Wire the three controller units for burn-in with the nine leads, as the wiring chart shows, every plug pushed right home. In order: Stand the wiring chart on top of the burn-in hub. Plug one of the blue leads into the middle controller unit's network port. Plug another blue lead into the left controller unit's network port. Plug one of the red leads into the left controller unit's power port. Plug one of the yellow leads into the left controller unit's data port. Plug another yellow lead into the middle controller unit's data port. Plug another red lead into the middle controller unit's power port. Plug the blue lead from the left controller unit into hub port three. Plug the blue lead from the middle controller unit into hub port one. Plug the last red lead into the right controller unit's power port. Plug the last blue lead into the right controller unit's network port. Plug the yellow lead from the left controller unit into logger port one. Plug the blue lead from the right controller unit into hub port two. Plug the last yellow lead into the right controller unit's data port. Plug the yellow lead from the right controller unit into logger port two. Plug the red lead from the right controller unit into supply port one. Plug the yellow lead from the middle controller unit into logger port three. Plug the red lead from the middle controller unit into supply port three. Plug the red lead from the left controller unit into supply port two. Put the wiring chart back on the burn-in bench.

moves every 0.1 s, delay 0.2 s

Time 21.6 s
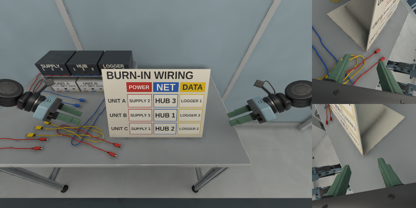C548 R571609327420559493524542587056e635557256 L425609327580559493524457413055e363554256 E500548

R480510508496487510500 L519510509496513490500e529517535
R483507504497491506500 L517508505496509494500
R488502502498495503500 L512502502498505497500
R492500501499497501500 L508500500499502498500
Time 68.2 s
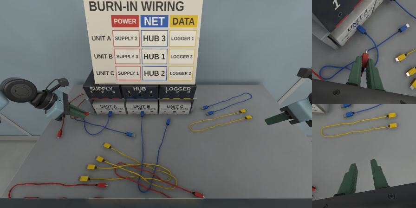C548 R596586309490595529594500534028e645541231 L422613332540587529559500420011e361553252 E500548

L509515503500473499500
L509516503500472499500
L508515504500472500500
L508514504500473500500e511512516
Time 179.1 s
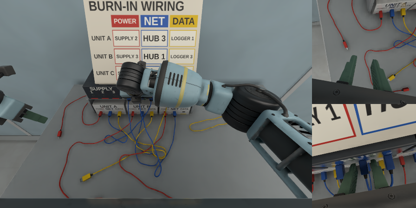C548 R484600350500587550600500500028e556559300 L403586310510595529594500466030e354541231 E500548

R500492495500501500500e501493501
R501486490500502500500
R503482485500502500497
R509483479500504500500
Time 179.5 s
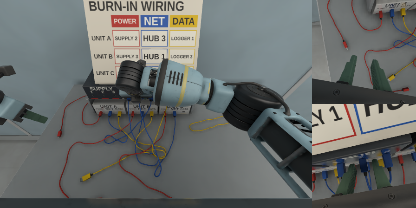C548 R484596346501586550600500498032e556556300 L403586310510595529594500466030e354541231 E500548

R517486474500506500500
R525492470500508500500
R532498468500510500500e526496500
R536502468499510500500e530483501
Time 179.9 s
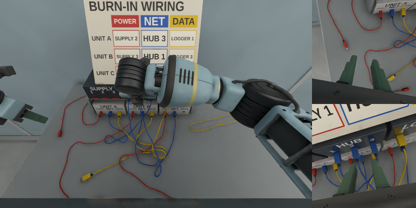C548 R491591336505586550600500490030e562556300 L403586310510595529594500466030e354541231 E500548

R539502468499510500500e531474501
R542503473499511500500e532470499
R545503479499511500500e533467496
R548501487499512500500e536473492
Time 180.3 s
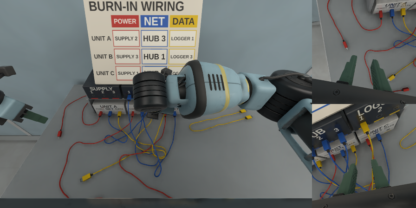C548 R507591323512586549597501475030e576546300 L403586310510595529594500466030e354541231 E500548

R551501494499512500500e539485488
R553501498499511499500e541483485
R553501500499511499500e541486482
R552500500499511500500e542494479
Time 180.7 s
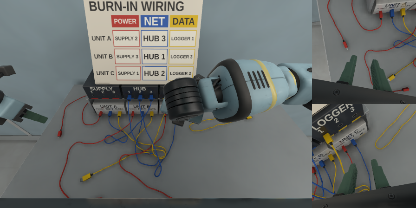C548 R532591319522586546590500457030e594537295 L403586310510595529594500466030e354541231 E500548

R552500500500511500500e542500476
R552500500500511500500e539502474
R552499501500511500500e538500471
R552501500499511500500e536501469
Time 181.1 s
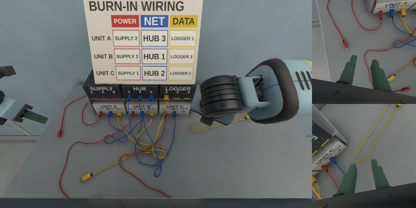C548 R552591319528586542583501444030e612536285 L403586310510595529594500466030e354541231 E500548

R551499501500511500500
R550500503500511499500
R549500506500511499500
R546500514500511500500
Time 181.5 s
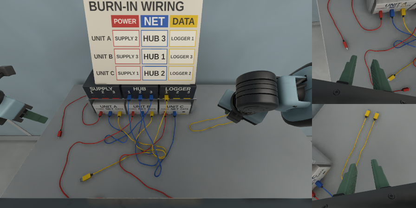C548 R575591319534587537572500431030e627537271 L403586310510595529594500466030e354541231 E500548

R542500521500510500500e510499485
R539500528500510499500e504497494
R536499533500511499500
R534501534500511500500
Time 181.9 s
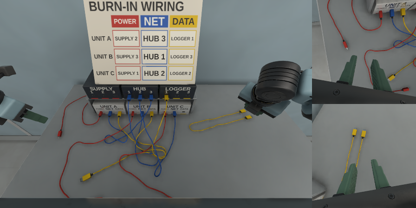C548 R595592328540587530560500420030e632537264 L403586310510595529594500466030e354541232 E500548

R531504533501510500500
R525514526501510500500
R517524519500510500500
R509535511500509500500
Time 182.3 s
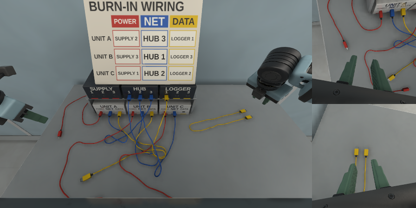C548 R609594341544587523546500411030e629539268 L403586310510595529594500466030e354541231 E500548

R503542505501509500500
R501542501501508500500
R500538500500507500500
R501531501500505500500
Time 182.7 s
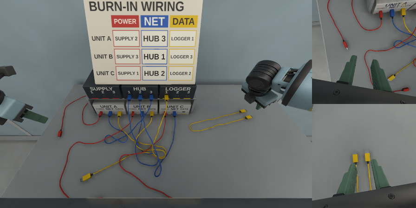C548 R612613344547587516532500405030e625546273 L403586310510595529594500466030e354541231 E500548

R501524501501503500500
R501515500501502500500
R501509500e498501503
R500504501
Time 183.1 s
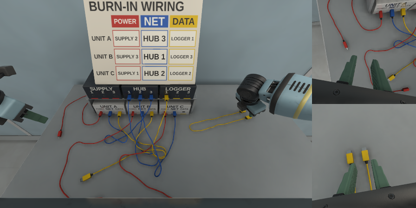C548 R612622344548587514527500404030e623551274 L403586310510595529594500466030e354541231 E500548

hold
hold
hold
R502504500
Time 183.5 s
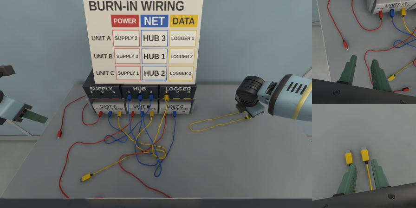C548 R612623344548587514527501404030e623550275 L403586310510595529594500466030e354541231 E500548

R505508500500501500500
R508513500
R510516501500501500500
R510516501
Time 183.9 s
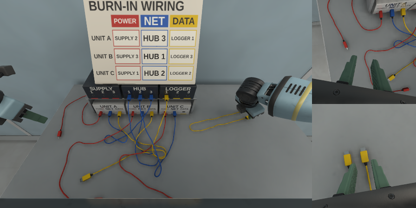C548 R614626344548587514526501404030e623552275 L403586310510595529594500466030e354541231 E500548

R508515502
R505510502
R503506501
R502504500
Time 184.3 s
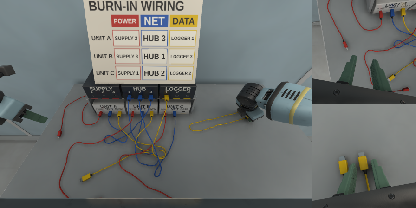C548 R618632345548587513526500403031e622555275 L403586310510595529594500466030e354541231 E500548

hold
R502504500500501500470
hold
hold
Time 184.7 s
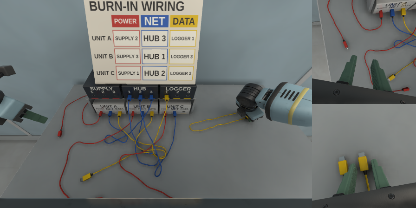C548 R618632345549587512525500403027e622555275 L403586310510595529594500466030e354541232 E500548

hold
hold
hold
hold
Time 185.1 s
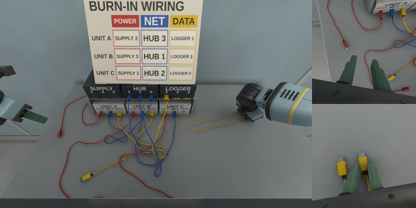C548 R618632345549586512525500403016e622555275 L403586310510595529594500466030e354541232 E500548

R501500502
R500496502501498500500
R497486501500497500500
R493476499500496500500e505487497
R487469498500493500500e506483496
R481466497500490500500
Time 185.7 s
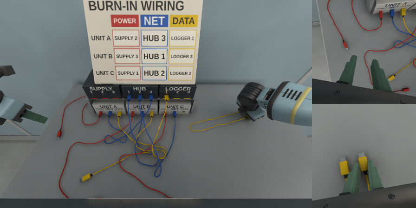C548 R617628345548587514528500404016e623552274 L403586310510595529594500466030e354541231 E500548

R478465497499488500500
R476464497499487500500
R475463497500487500500
R474464497500486500500
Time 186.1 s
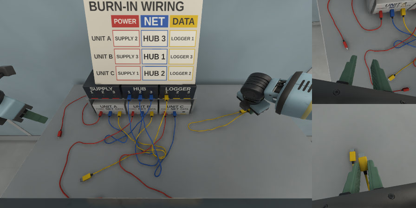C548 R609613344545587522544500410016e626546271 L403586310510595529594500466030e354541231 E500548

R473466497500486500500e500484500
R472469497499487500500
R467476497499487500500
R463485496500486500500
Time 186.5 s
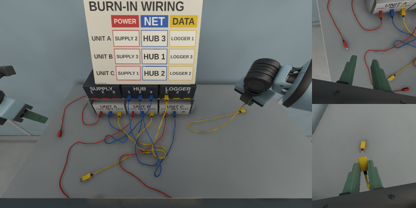C548 R595596343538587532564501423016e627539271 L403586310510595529594500466030e354541232 E500548

R459492496500486500500
R456497495500487500500e486496515
R455500495500487500500e485496516
R456502495500486500500e484498516
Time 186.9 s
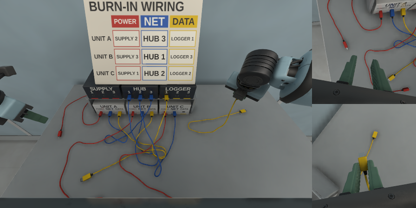C548 R580592341532587538577500436016e622538276 L403586310510595529594500466030e354541232 E500548

R458508495500486500500
R461513496500486500500
R465522496500486500500
R469530496500485500500
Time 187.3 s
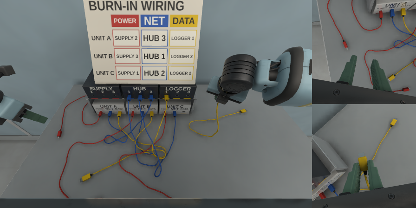C548 R560593339524586545588500453016e615538283 L403586310510595529594500466030e354541231 E500548

R471535497500485500500e489515508
R473538497500486501500e489516507
R473538497500486501500e487518507
R475537498500486500500e487519507
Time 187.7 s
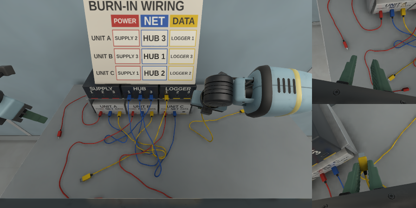C548 R547607338513586549597500474016e609545287 L403586310510595529594501466030e354541231 E500548

R479533501500488500500e488517506
R483529504500490500500
R489521508500493500500
R495515510500495501500
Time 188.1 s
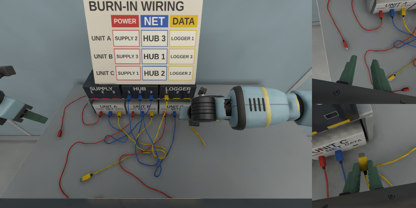C548 R537623338504586550600500493016e604553290 L403586310510595529594500466030e354541231 E500548

R498509508
R500505506500499500500
hold
hold
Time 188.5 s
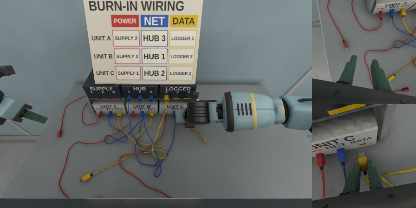C548 R534628342500586550600500500016e602555290 L403586310510595529594500466030e354541231 E500548

hold
hold
hold
hold
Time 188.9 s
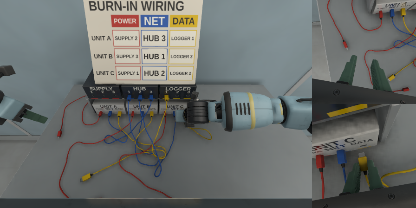C548 R534629342500586550600500500016e602555290 L403586310510595529594500466030e354541231 E500548

hold
hold
R501499501
R503499503
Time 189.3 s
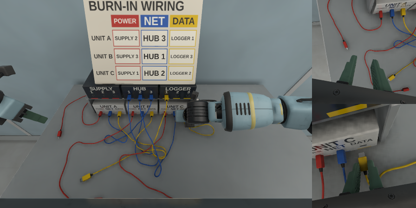C548 R534629342500586550600500500016e602555290 L403586310510595529594500466030e354541231 E500548

R504498505
R504498507
R502499509
R501499509
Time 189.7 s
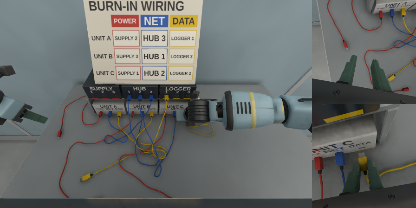C548 R536628344500586550600500500016e603555290 L403586310510595529594500466030e354541231 E500548

R500499509
R500500510
R500500512e496497503
R500500513e496496503
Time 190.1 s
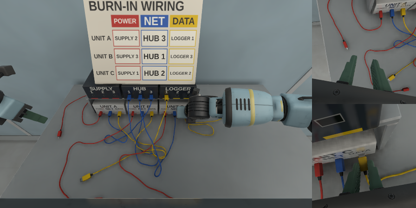C548 R536628347500587549600500500016e602555291 L403586310510595529594500466030e354541232 E500548

R500500512
R501500513
hold
hold
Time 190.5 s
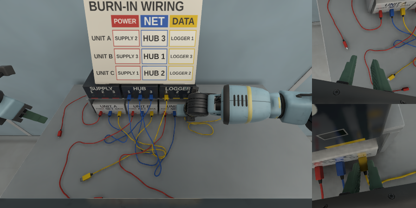C548 R536628349500588548600500500017e601554292 L403586310510595529594501466030e354541232 E500548

R500500511503500500500
hold
R500500510
R501500507 L500501502
R501500504
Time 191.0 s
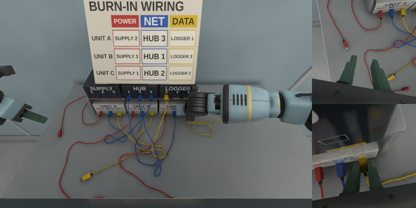C548 R536628349500588548600500500016e600554292 L403586310510595529594501466030e354541232 E500548

R500500503
R500500503502500500515
R500500503501500500514
hold
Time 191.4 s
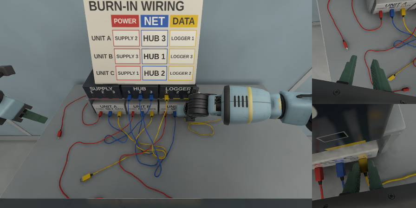C548 R536628348500587549600500500017e601554291 L403586310510595529594500466030e354541231 E500548

hold
hold
hold
hold
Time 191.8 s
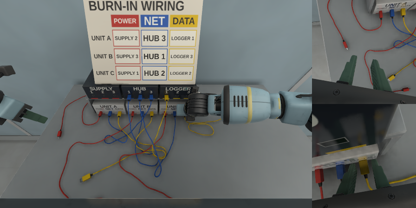C548 R536628349500587550600500500031e601554291 L403586310510595529594500466030e354541231 E500548

hold
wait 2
R500496498
R500492495
R501485491500501500500
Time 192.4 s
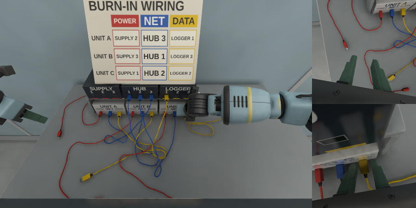C548 R536628349500587550600500500030e601554291 L403586310510595529594500466030e354541231 E500548

R501478488500503500500
R500469488500504500500
R500463490500506500500e503480500
R501458494500508500500e500476501
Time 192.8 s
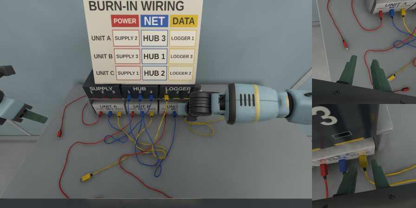C548 R536620344501587550600500497030e604550290 L403586310510595529594500466030e354541231 E500548

R501455496500509500500e498476502
R503459493500510500500e499479501
R507465488500511500500e502482499
R514474480500511500500
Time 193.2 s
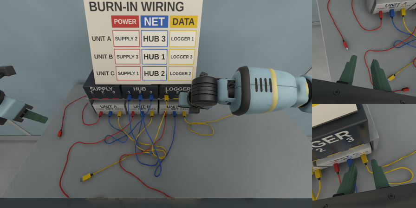C548 R536601342507586550599501485030e604540291 L403586310510595529594500466030e354541231 E500548

R520485471500511500500
R525493465500511500500
R529499464500511500500
R535501471499511500500e525499480
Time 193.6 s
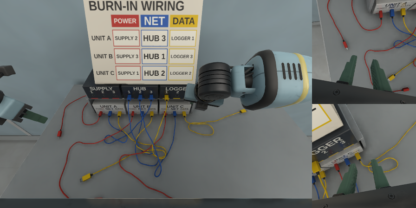C548 R543591331515586548595501469030e610536286 L403586310510595529594500466030e354541231 E500548

R540501480499511500500e527498476
R545501489500511500500e528500472
R548501495500511499500
R550500499499511500500
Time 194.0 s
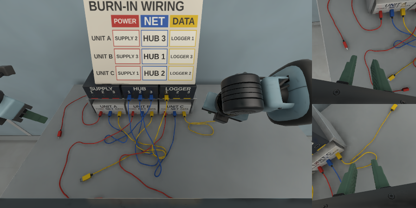C548 R559591319523587545589501454030e623536276 L403586310510595529594500466030e354541231 E500548

R551500500499510500500
R551501500500510500500
R550500501500511500500e519501467
R547500505500511499500e513499475
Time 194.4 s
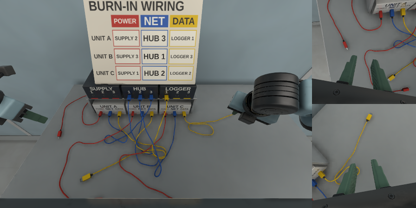C548 R582591319530587540580500440030e634538260 L403586310510595529594500466030e354541231 E500548

R541500511500511499500
R532500521500511500500
R522499530500510500500
R513500540500510499500
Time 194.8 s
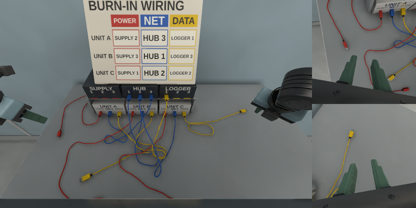C548 R601591322536587534568500427030e638538253 L403586310510595529594500466030e354541231 E500548

R507499546501511499500
R504501547501511500500e477497535
R503505543500510500500e475498534
R502514535501510499500e476503530
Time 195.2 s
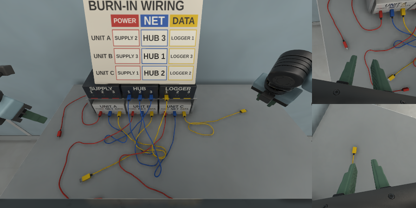C548 R607591340541587528556500417030e630537266 L403586310510595529594501466030e354540231 E500548

R501526525501510499500
R501534514501509500500
R500542505501509500500
R500542502500508500500
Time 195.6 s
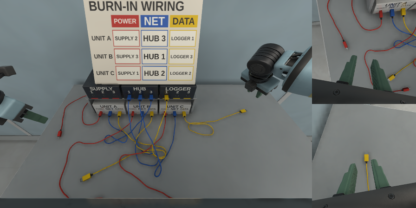C548 R609599353546587521542500409030e621542277 L403586310510595529594500466030e354541231 E500548

R500538501500507500500e490515508
R501531501501505500500e492511506
R501523501501503500500
R502514500
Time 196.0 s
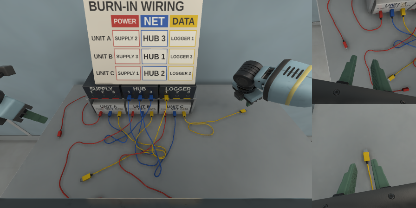C548 R609617354548586515530500405030e616549281 L403586310510595529594500466030e354541231 E500548

R501510500500501501500
hold
hold
hold
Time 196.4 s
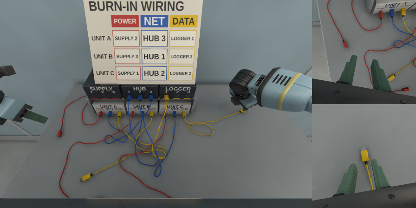C548 R610623355548587514528501404030e615551282 L403586310510595529594500466030e354541231 E500548

R500500500
R500501500
R502504500
R504507500
R507512501
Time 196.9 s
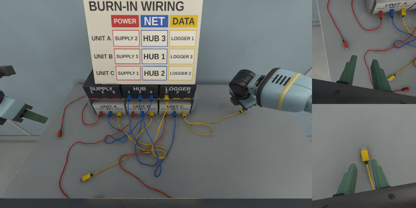C548 R610624355548587514528501404030e615551282 L403586310510595529594500466030e354541231 E500548

R510516501
R509517501
R508514502500501500500
R505510502
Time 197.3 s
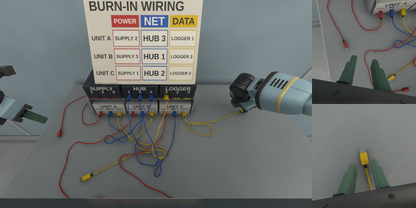C548 R613629355548587514528501404030e615555282 L403586310510595529594500466030e354541231 E500548

R503505501
R501503500
hold
hold
